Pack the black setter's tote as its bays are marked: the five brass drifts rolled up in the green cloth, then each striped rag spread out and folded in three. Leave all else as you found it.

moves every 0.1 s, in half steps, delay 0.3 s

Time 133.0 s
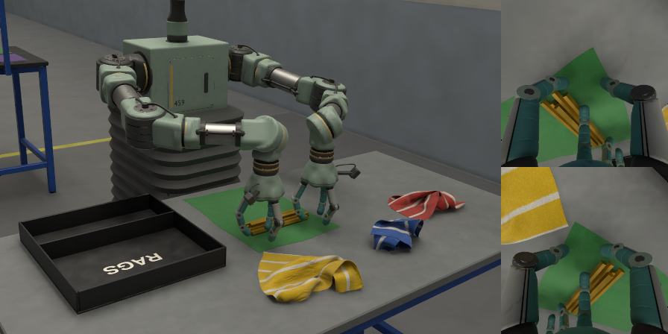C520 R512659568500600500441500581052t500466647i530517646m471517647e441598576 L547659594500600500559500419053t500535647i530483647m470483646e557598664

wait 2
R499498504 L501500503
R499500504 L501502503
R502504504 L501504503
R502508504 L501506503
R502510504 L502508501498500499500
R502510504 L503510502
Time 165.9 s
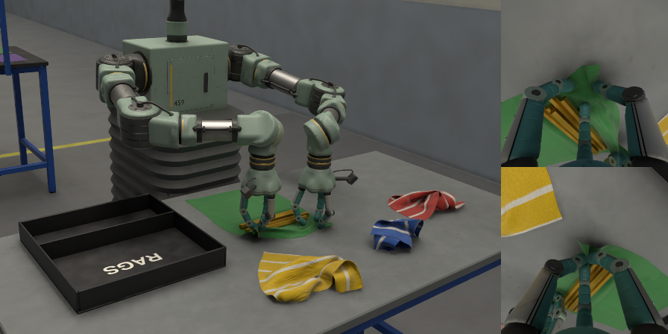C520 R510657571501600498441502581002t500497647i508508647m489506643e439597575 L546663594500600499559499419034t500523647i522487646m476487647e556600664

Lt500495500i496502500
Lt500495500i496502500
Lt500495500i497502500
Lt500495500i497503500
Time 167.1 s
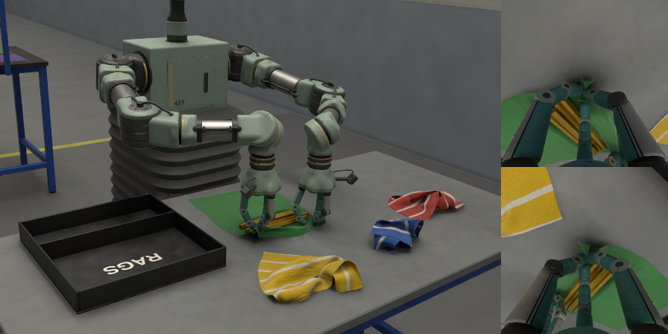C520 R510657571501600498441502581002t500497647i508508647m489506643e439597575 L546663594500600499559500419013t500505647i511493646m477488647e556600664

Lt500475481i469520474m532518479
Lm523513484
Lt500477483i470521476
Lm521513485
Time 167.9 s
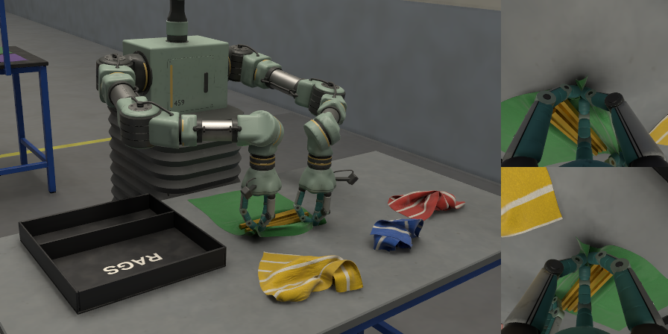C520 R510657571501600498441502581002t500497647i508508647m489506643e439597575 L546663594500600499559499419003t500501646i509491646m488493642e556600664

hold
hold
hold
hold
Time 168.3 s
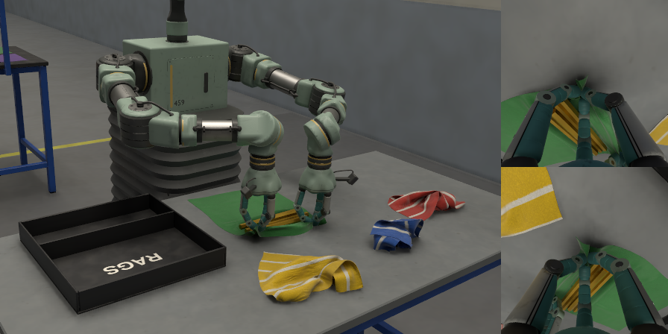C520 R510657571501600498441502581002t500497647i508508647m489506643e439597575 L546663594500600499559499419003t500501646i509491646m488493642e556600664

hold
hold
hold
L498504506
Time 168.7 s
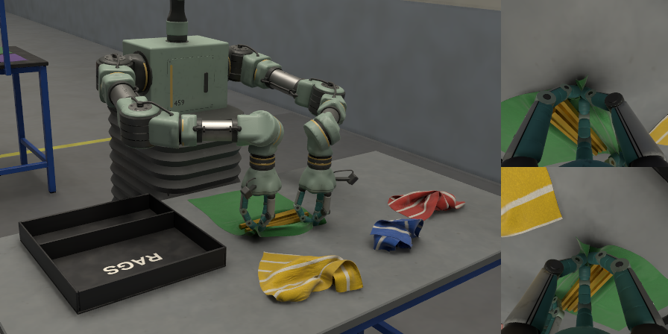C520 R510657571501600498441502581002t500497647i508508647m489506643e439597575 L546663594500600500559499419003t500501646i509491646m488493642e556600664

L498502506
R499496502 L497496508
R499496502502500501500 L496490509
R498494503 L496484509
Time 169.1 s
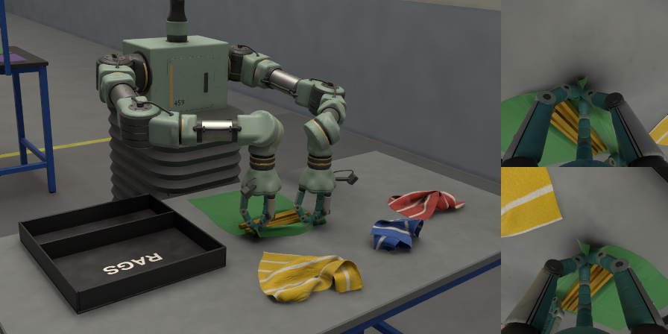C520 R510657571501600498441502581002t500497647i508508647m489506643e439597575 L546663594500600500559499419003t500501646i509491646m488493642e556600664

L496478509
R498494503502500501500 L495476511502500501500
R496494502 L494476513
R494494506500500500500 L493478515500500500500
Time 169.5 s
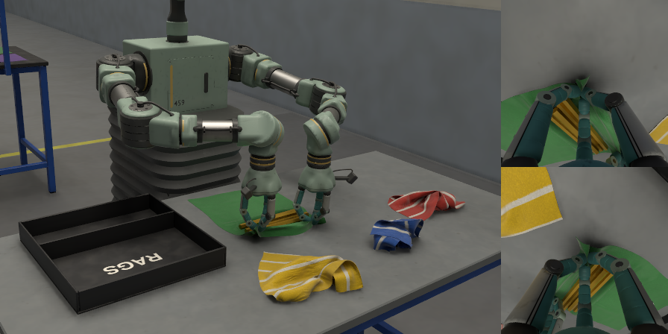C520 R510657571501600499441501581002t500497647i508508647m489506643e439597575 L546663595500600500559500419003t500501646i509491646m488493642e557600665

R492492509497500498500 L492480516497500498500
R490490512495500497500 L491482518495500497500
R487488516493500496500 L490484520493500496500
R486488515493500496500 L489486521493500496500
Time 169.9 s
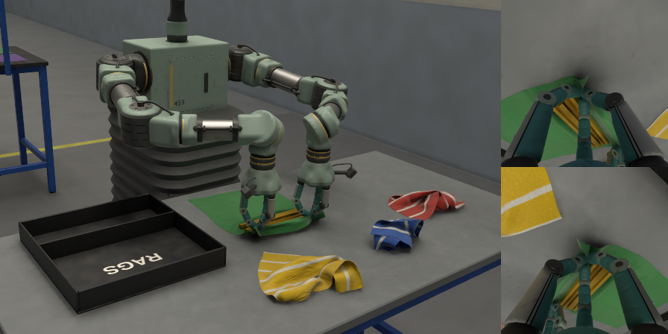C520 R510657571500600499441501581002t500497647i508508647m489506643e438597574 L545659596500600500559500419003t500501646i509491646m488493642e559597666

R486486515493500496500 L489486521493500496500
R487488516495500497500 L489488521495500497500
R489488514495500497500 L491488518495500497500
R490490512 L493490515
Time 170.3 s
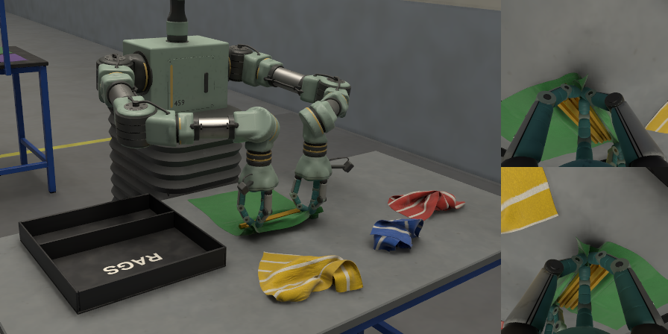C520 R508656573502600496441504580002t500497647i508508647m489506643e436597574 L544657599502600497559496419003t500501646i509491646m488493642e561597669

R492492509497500498500 L495492511498500496500
hold
L497496505
L498496503
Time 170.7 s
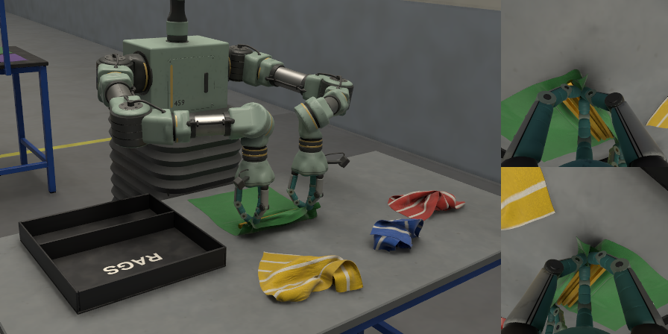C520 R507654575504600493441508580002t500497647i508508647m489506643e433596573 L542655601504600494559493419003t500501646i509491646m488493642e564597672

hold
hold
hold
hold
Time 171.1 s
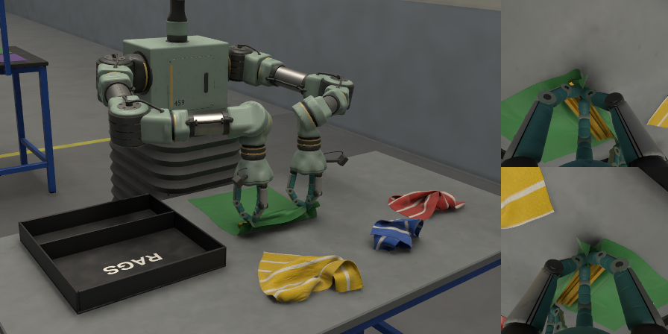C520 R506654576505600493441509580002t500497647i508508647m489506643e433596573 L542655602505600494559492420003t500501646i509491646m488493642e564596672

hold
hold
hold
hold
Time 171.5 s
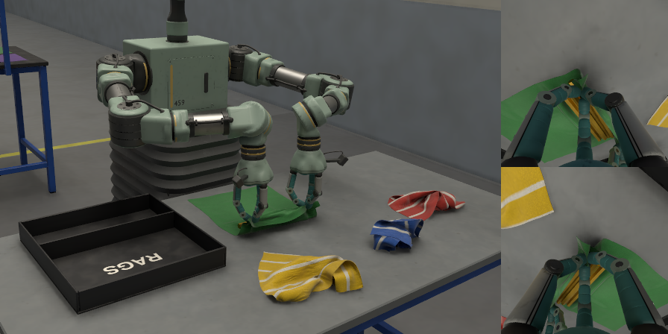C520 R506654576505600493441509580002t500497647i508508647m489506643e433596573 L542655602505600494559492420003t500501646i509491646m488493642e564596672

hold
hold
hold
hold
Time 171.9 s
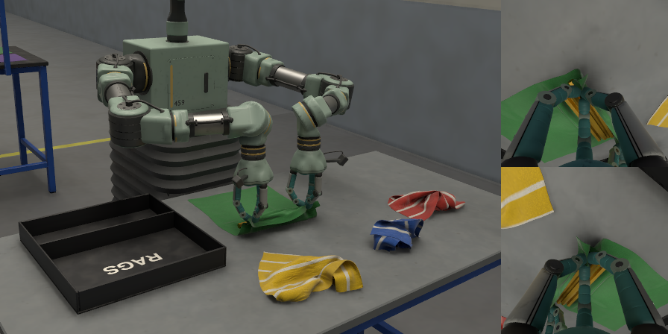C520 R506654576505600493441509580002t500497647i508508647m489506643e433596573 L542655602505600494559492420003t500501646i509491646m488493642e564596672

hold
hold
hold
hold
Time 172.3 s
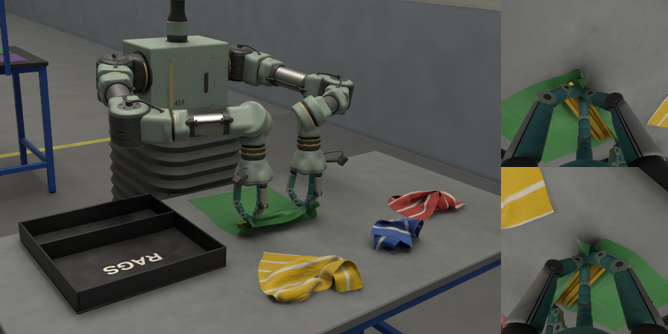C520 R506654576505600493441509580002t500497647i508508647m489506643e433596573 L542655602505600494559492420003t500501646i509491646m488493642e564596672

hold
hold
hold
hold
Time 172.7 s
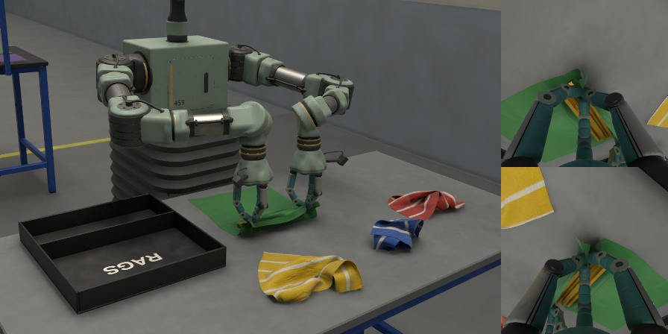C520 R506654576505600493441509580002t500497647i508508647m489506643e433596573 L542655602505600494559492420003t500501646i509491646m488493642e564596672

hold
hold
hold
hold
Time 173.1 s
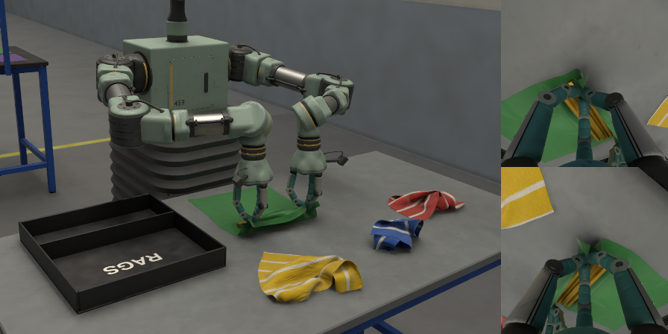C520 R506654576505600493441509580002t500497647i508508647m489506643e433596573 L542655602505600494559492420003t500501646i509491646m488493642e564596672

hold
hold
hold
hold
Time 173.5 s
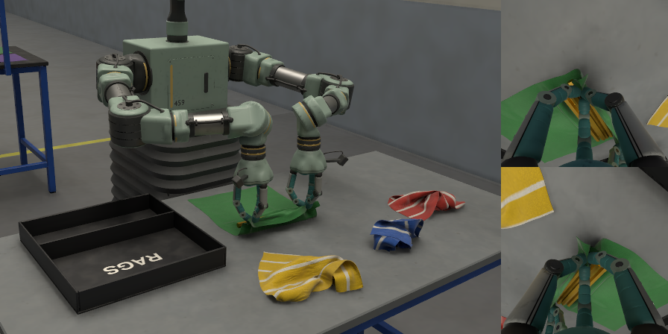C520 R506654576505600493441509580002t500497647i508508647m489506643e433596573 L542655602505600494559492420003t500501646i509491646m488493642e564596672

hold
hold
hold
hold
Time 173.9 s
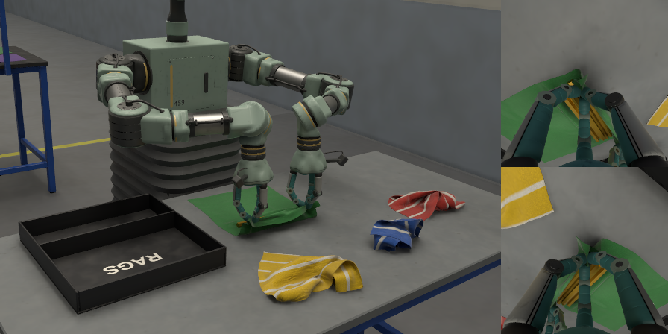C520 R506654576505600493441509580002t500497647i508508647m489506643e433596573 L542655602505600494559492420003t500501646i509491646m488493642e564596672

hold
hold
hold
hold
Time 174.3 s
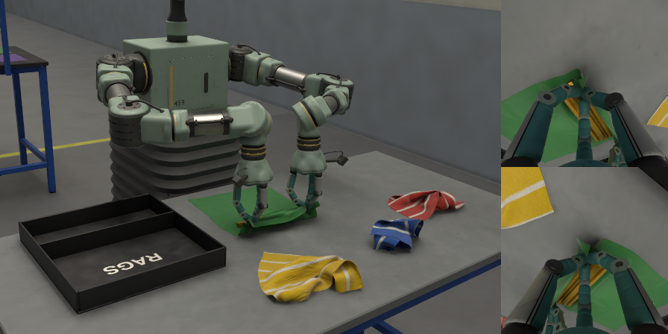C520 R506654576505600493441509580002t500497647i508508647m489506643e433596573 L542655602505600494559492420003t500501646i509491646m488493642e564596672

hold
hold
hold
hold
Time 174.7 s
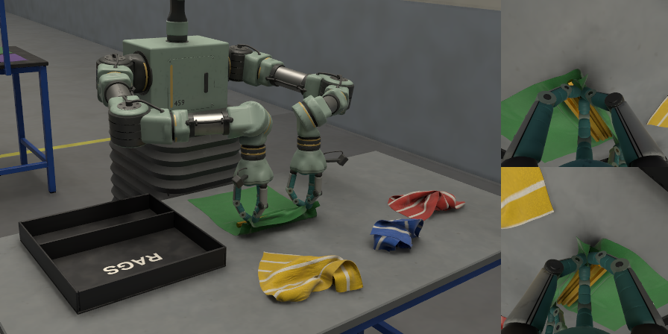C520 R506654576505600493441509580002t500497647i508508647m489506643e433596573 L542655602505600494559492420003t500501646i509491646m488493642e564596672

hold
hold
hold
hold
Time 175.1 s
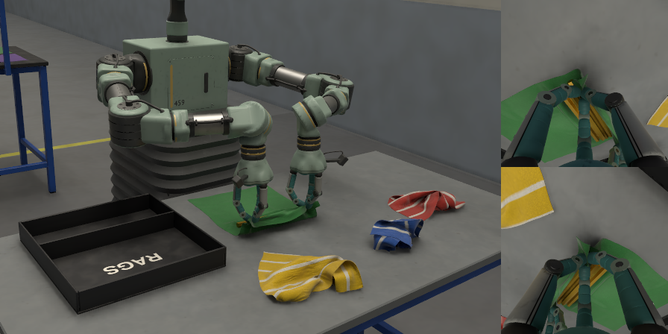C520 R506654576505600493441509580002t500497647i508508647m489506643e433596573 L542655602505600494559492420003t500501646i509491646m488493642e564596672

hold
hold
hold
hold
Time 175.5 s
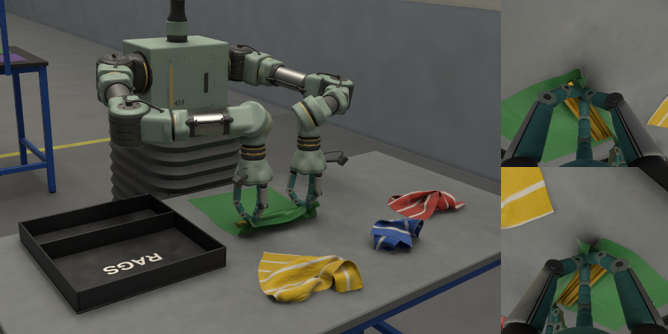C520 R506654576505600493441509580002t500497647i508508647m489506643e433596573 L542655602505600494559492420003t500501646i509491646m488493642e564596672

hold
hold
hold
R496496502498500499500 L497496505498500499500
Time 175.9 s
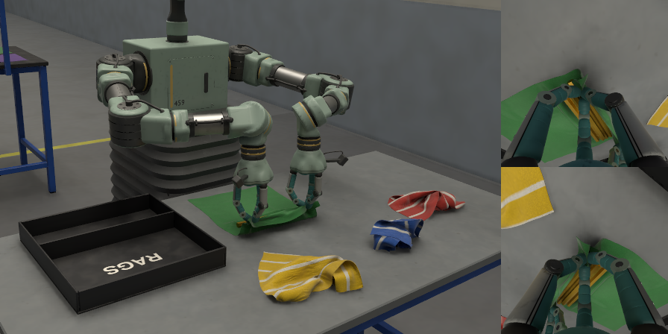C520 R506654576505600493441509580002t500497647i508508647m489506643e433596573 L542655602505600494559492420003t500501646i509491646m488493642e564596672

R494496506497500498500 L496496507497500498500
R491496511496500495500 L492494512495500497500
R487496516493500493500 L489494517492500495500
R485496519491500492500 L485494519490500493500
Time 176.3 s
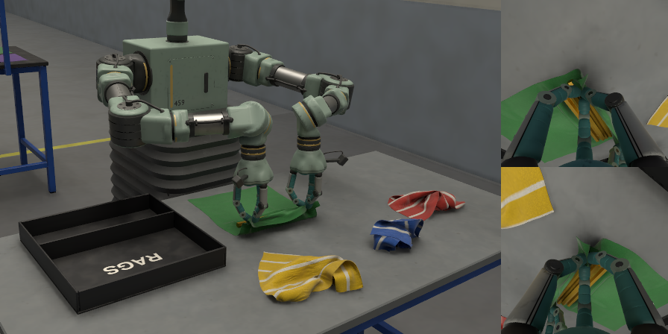C520 R506654576505600493441509580002t500497647i508508647m489506643e433596573 L542655602505600494559492420003t500501646i509491646m488493642e564596672

R484496521490500493500 L484494521488500492500
R483496522490500493500 L486492522488500492500
R483496522488500492500 L485492523488500492500
R483496522489500491500 L483494522488500492500
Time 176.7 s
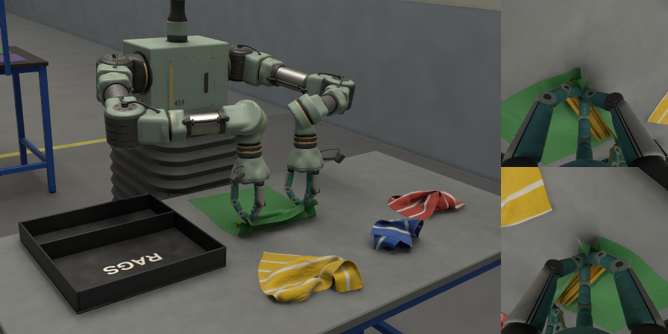C520 R505654577508599489441514580002t500497647i508508647m489506643e430597572 L541655604508599490559487420003t500501646i509491646m488493642e565597674

R483496522489500491500 L483494522488500492500
R483498522490500493500 L483496522490500493500
R483498522490500493500 L483496522490500493500
R483500522490500493500 L485498523490500493500
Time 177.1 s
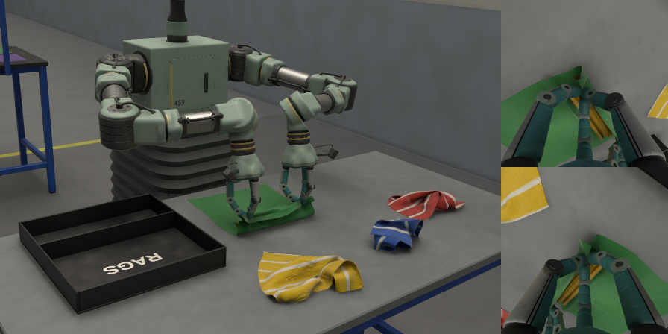C520 R503653580513598483442521579002t500497647i508508647m489506643e428598571 L538654607512598483558479421003t500501646i509491646m488493642e567597677

R484500521490500493500 L485500523493500493500
R485500523492500495500 L486500522493500493500
R485500523492500495500e492500497 L484500521493500493500
R484502521493500493500e494494498 L484500521492500495500e504494505
